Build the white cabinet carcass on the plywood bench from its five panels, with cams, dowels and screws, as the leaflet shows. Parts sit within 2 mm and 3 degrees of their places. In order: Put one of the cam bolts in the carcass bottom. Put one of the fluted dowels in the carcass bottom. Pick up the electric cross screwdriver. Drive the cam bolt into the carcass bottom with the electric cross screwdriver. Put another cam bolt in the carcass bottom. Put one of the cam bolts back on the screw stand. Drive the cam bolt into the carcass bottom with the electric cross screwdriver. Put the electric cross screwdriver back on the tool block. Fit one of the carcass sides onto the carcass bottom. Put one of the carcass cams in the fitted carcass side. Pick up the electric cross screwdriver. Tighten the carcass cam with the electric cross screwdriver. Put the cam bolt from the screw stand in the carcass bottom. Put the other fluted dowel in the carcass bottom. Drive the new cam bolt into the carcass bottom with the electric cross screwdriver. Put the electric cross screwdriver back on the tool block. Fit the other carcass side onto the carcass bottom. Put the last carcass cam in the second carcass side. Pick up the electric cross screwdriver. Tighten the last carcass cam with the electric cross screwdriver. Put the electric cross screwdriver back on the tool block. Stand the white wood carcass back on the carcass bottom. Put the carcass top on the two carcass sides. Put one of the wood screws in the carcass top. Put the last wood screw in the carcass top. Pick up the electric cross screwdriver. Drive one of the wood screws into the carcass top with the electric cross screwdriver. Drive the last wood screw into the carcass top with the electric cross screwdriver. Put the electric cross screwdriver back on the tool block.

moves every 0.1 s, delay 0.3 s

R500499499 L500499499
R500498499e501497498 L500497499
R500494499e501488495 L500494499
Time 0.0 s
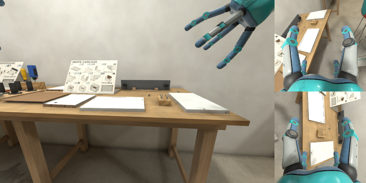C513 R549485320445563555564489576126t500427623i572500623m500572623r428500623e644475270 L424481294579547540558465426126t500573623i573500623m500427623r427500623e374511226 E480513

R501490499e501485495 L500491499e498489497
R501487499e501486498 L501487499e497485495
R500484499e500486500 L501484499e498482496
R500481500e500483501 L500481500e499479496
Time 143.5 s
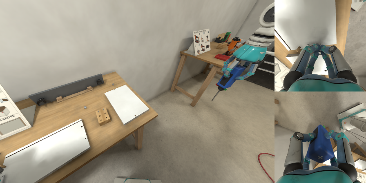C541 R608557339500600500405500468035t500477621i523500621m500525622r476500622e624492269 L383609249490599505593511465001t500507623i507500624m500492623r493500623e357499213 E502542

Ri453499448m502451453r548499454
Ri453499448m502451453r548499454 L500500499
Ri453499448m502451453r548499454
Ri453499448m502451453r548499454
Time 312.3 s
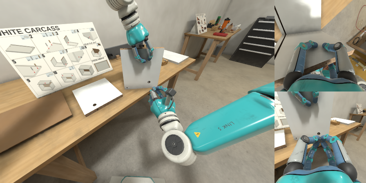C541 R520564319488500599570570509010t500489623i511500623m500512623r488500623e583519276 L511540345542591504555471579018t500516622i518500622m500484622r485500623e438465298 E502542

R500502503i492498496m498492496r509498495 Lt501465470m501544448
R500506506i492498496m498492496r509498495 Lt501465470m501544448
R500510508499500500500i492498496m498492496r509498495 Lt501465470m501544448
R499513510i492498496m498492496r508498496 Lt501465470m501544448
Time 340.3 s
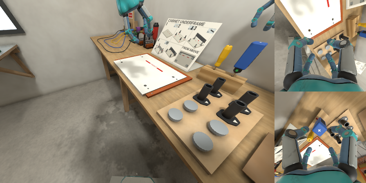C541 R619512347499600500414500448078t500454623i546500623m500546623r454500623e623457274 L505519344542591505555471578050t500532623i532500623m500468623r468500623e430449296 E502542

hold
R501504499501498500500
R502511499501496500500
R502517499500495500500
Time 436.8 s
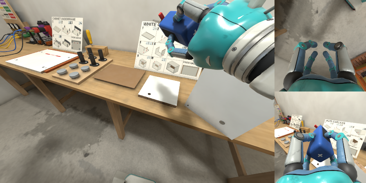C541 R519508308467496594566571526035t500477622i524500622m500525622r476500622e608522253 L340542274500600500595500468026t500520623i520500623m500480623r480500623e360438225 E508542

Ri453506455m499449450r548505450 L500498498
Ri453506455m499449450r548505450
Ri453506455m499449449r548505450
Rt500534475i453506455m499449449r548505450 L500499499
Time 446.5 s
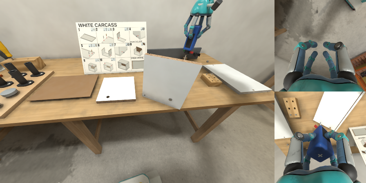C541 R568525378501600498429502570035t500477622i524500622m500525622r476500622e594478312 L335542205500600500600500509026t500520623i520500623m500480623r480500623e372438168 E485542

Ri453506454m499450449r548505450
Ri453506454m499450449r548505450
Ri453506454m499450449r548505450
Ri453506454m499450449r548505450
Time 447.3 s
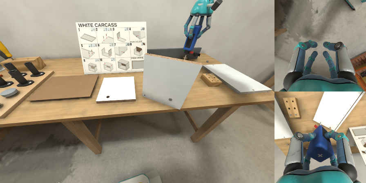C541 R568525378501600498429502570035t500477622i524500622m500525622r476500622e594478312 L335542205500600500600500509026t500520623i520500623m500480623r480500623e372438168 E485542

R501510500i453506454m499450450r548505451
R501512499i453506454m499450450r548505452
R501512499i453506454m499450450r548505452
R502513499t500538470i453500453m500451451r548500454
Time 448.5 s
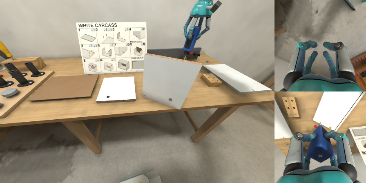C541 R568526379500600499428501570035t500477621i524500622m500525622r476500621e594478312 L335542205500600500600500509026t500520623i520500623m500480623r480500623e372438169 E485542

hold
hold
hold
R502512499
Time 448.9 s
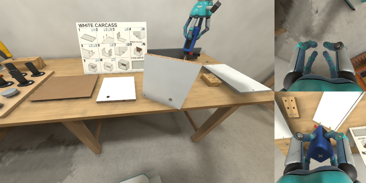C541 R568526379500600499428501570035t500477621i524500622m500525622r476500621e594479312 L335542205500600500600500509026t500520623i520500623m500480623r480500623e372438169 E485542

R502513499
hold
R502513500
hold
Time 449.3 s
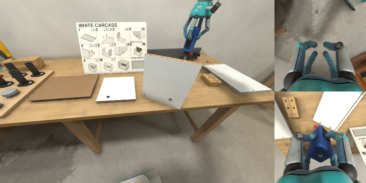C541 R568526379500600499428501570035t500477621i524500622m500525622r476500621e594479312 L335542205500600500600500509026t500520623i520500623m500480623r480500623e372438169 E485542

hold
hold
hold
hold
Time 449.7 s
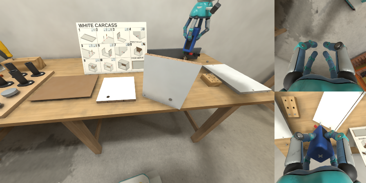C541 R568527379500600499428501570035t500477621i524500621m500525622r476500621e594479312 L335542205500600500600500509026t500520623i520500623m500480623r480500623e372438169 E485542

R501513499
R502514499
hold
hold
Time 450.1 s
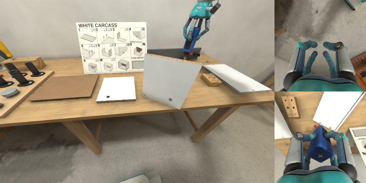C541 R568527379500600499428501569035t500477621i524500621m500525622r476500621e594479312 L335542205500600500600500509026t500520623i520500623m500480623r480500623e372438169 E485542

hold
hold
hold
hold
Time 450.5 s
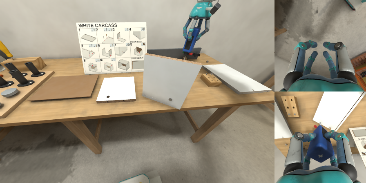C541 R568527379500600499428501569034t500477621i524500621m500525622r476500621e594479312 L335542205500600500600500509026t500520623i520500623m500480623r480500623e372438169 E485542

hold
R502511500 L506495509501504500500t500508499i509500500m500492500r492500500
R501506499 L513490517503508500500t500517499i517500500m500483500r483500500
R501498499 L520484525505512499500t500521500i521500500m500479500r479500500
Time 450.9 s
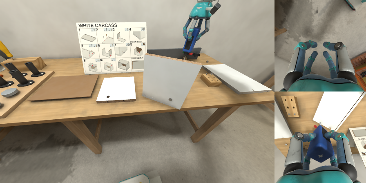C541 R568527379500600499428501569034t500477621i524500621m500525622r476500621e594479312 L335542205500600500600500509026t500520623i520500623m500480623r480500623e372438169 E485542

R501488499 L526480532506516499500t500515500
R499473498 L530478535507518500500i509500500
R498459496502501500500 L531477537508518500500
R497453493505501499500 L530477536508519501500
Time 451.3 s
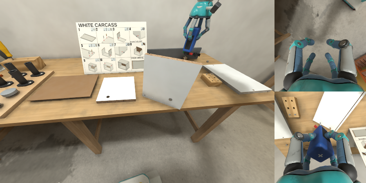C541 R568526378501600498428502570035t500477621i524500622m500525622r476500622e594479311 L340538211501600504600499497053t500534623i533500623m500467623r467500623e374436167 E485542

R496451490507500497500 L530477536508519501500
R495451487508500496500e517480493 L531477538509519502500
R495455486509500497500e518478494 L531478537509518502500
R496465488508500498500e514480494 L531477537508518503500e497502502
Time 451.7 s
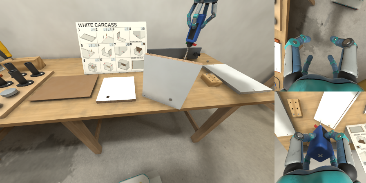C541 R568512377501600501429500571035t500477621i524500622m500525622r476500622e596473311 L352529227502599514595502470070t500542623i541500623m500459623r459500623e376434165 E485542

R497477492505500498500e508486496 L531477537508518503500e492508507
R498488496 L530478537508518504500e490510509
R499494499 L530477538509519504500
L531478536509518505500
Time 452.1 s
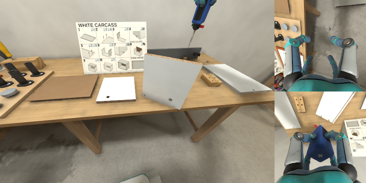C541 R566494372506599514429494570035t500477621i524500622m500525622r476500622e603464309 L366519244504597526583511445070t500542623i541500623m500458623r458500623e375434166 E485542

L531477537509518505500
L531477536509517506500
L530477536509517506500
L531477537509517507500
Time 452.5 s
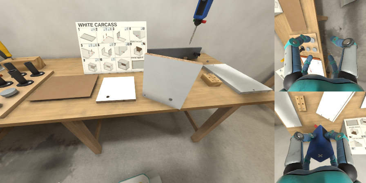C541 R565492371507599516429494570035t500477621i524500622m500525622r476500622e604462308 L379509261506593537564525427070t500542623i541500623m500458623r458500623e370439171 E485542

L531477537509517508500
L530477536509516508500
L528478534509515508500e495508539
L522483526507512506500
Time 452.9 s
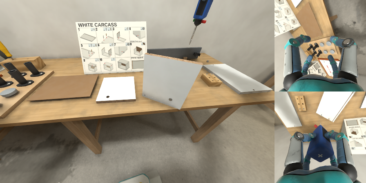C541 R565492371507599516429494570035t500477621i524500622m500525622r476500622e604463308 L392499277508588546540540418070t500542623i541500623m500458623r458500623e364444184 E485542

L515488516505508504500
L508493507503504502500
R500497498
L500499499
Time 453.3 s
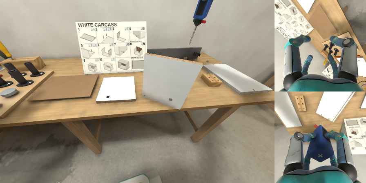C541 R565492371507599515429494570035t500477621i524500622m500525622r476500622e604463308 L404490292509583555516553417070t500542623i541500623m500458623r458500623e362448200 E485542

hold
hold
hold
L500499498
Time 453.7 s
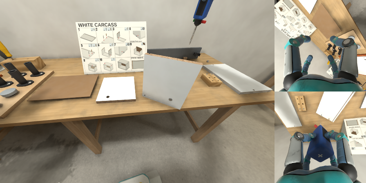C541 R565492371507599515429494570035t500477621i524500622m500525622r476500622e604463308 L406489295510582557512555418070t500542623i541500623m500458623r458500623e362449203 E485542

L500500498
hold
hold
hold
R501497499 L501498499 B500501502
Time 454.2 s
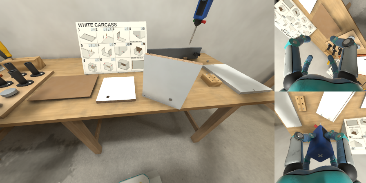C541 R566492371507599515429494570035t500477621i524500622m500525622r476500622e604463308 L406489294510582557512555418070t500542623i541500623m500458623r458500623e361449203 E485542

B500501507
B499501517
B499501527
R499497497 L499498496 B499502535
B498503541
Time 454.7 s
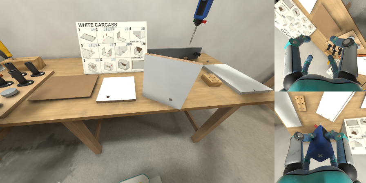C541 R566492371507599515429494570035t500477621i524500622m500525622r476500622e604463308 L406489294510582556513555418070t500542623i541500623m500458623r458500623e362449203 E485542

B498505548
R499498500 B498506557
B497508563
B497510569
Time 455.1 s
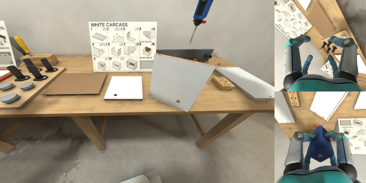C541 R566492371507599515429494570035t500477621i524500622m500525622r476500622e604463308 L406489294510582557512555418070t500542623i541500623m500458623r458500623e362449203 E485542

L500499498 B498512575
B499514579
R499498500 B499516584
B499518585
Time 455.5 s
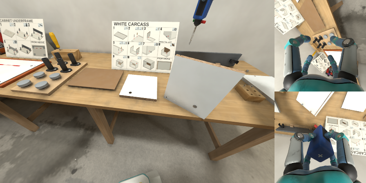C541 R565492371507599515429494570035t500477621i524500622m500525622r476500622e603463308 L406489294510582557512555418070t500542623i541500623m500458623r458500623e361449203 E485542

L499498499 B500521584
B500523582
B500526578
R501497499501500500500 B499529575
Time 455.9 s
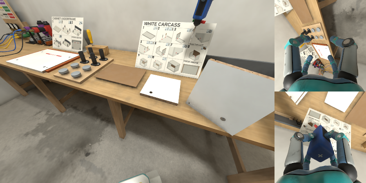C541 R565492371507599515429494570035t500477621i524500622m500525622r476500622e603463309 L406489294510582556512555418070t500542623i541500623m500458623r458500623e361449202 E485542

B499532571
B499534568
B498537563
B498540555
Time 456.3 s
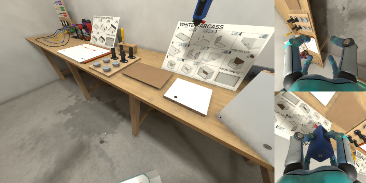C541 R565492371507599516429494570035t500477621i524500622m500525622r476500622e603463308 L405489294510582557513555418070t500542623i541500623m500458623r458500623e361449202 E485542

L501499500 B498542555
B498544550
B498546536
R502498499 B497547529
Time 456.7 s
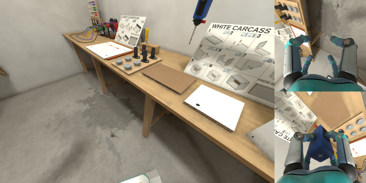C541 R565492371507598516429494570035t500477621i524500622m500525622r476500622e604463308 L406489294510582556512555418070t500542623i541500623m500458623r458500623e361449202 E485542

B497549524
L501498498 B497550521
B497551511
L500499501
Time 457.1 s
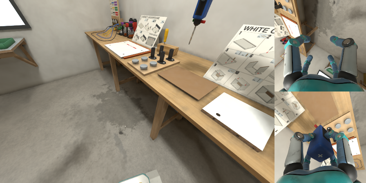C541 R565492371507598516429494570035t500477621i524500622m500525622r476500622e604463308 L405489294510582556513555418070t500542623i541500623m500458623r458500623e362449202 E485542

R503498498
hold
hold
hold
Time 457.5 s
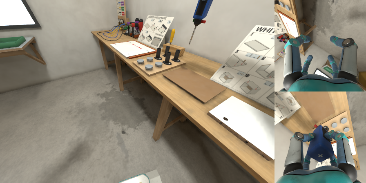C541 R565492371507598516429494570035t500477621i524500622m500525622r476500622e604463308 L406490294510582556513555418070t500542623i541500623m500458623r458500623e362449202 E485542

hold
hold
hold
B500500500
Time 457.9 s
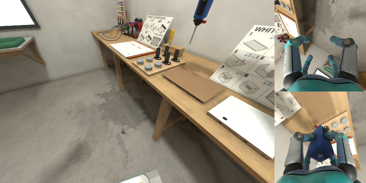C541 R566492371507598516429494570035t500477621i524500622m500525622r476500622e604463308 L406489294510582557513555418070t500542623i541500623m500458623r458500623e362449203 E485542

B503500500
B508500507
B516500509
B526501494
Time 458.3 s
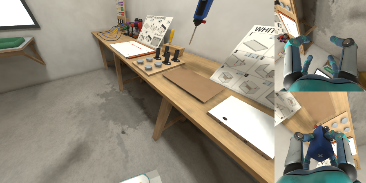C541 R565492371507598516429493570035t500477621i524500622m500525622r476500622e604463308 L405489294510582557513555418070t500542623i541500623m500458623r458500623e362449203 E485542

B536500490
B544500490
B551500491
B558499492
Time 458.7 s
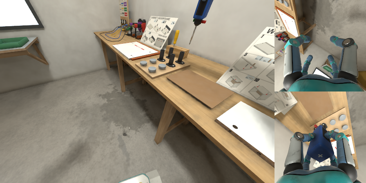C541 R565491371507598516429493570035t500477621i524500622m500525622r476500622e604463309 L406489294510582557513556418070t500542623i541500623m500458623r458500623e362449203 E485542

B563499494
B566499495
B568498496
B568498497
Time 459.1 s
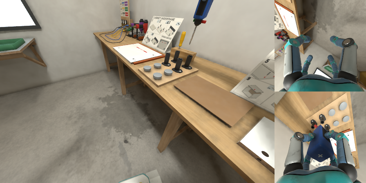C541 R566492371507598516429493570035t500477621i524500622m500525622r476500622e604463308 L406489294510582557513555418070t500542623i541500623m500458623r458500623e362449203 E485542

B566498499
B564498500
B560498501
B555498502
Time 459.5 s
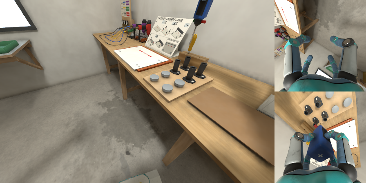C541 R565492371507598516429494570035t500477621i524500622m500525622r476500622e604463308 L406489294510582556513555418070t500542623i541500623m500458623r458500623e362449202 E485542

B548498503
Rr548500452 B541498503
B532498504
B522498504
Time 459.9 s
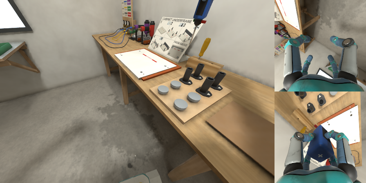C542 R565492371507598516429494570035t500477621i524500622m500525622r476500622e604463308 L406489294510582556513555418070t500542623i541500623m500458623r458500623e362449202 E485542

B512498505
hold
hold
hold
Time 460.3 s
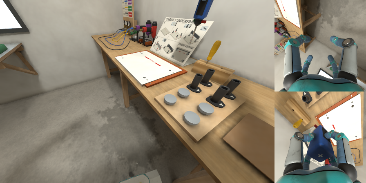C542 R566492371507598516429494570035t500477621i524500622m500525622r476500622e604463307 L406489294510582556513555417070t500542623i541500623m500458623r458500623e362449202 E485542

hold
hold
hold
hold
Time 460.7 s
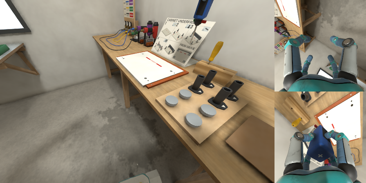C541 R566492371507598516429493570035t500477621i524500622m500525622r476500622e604463308 L406489294510582557512555418070t500542623i541500623m500458623r458500623e361449203 E485542

hold
hold
hold
R509499498499494499500 B500500500
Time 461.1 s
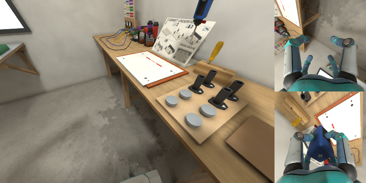C541 R565492371507598516429494570035t500477621i524500622m500525622r476500622e604463308 L406489294510582556513555418070t500542623i541500623m500458623r458500623e361449203 E485542

R520501496498486499500
R534505494496477498500
R544507494495469497500
R550508493495465497500
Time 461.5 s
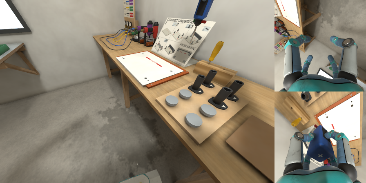C541 R567492371507599516427494568035t500477621i524500622m500525622r476500622e605463308 L406489294510582556513555418070t500542623i541500623m500458623r458500623e362449203 E485542

R551508493495464498500
R552508493495464498500
R552508493495464498500
R551508493495463499500
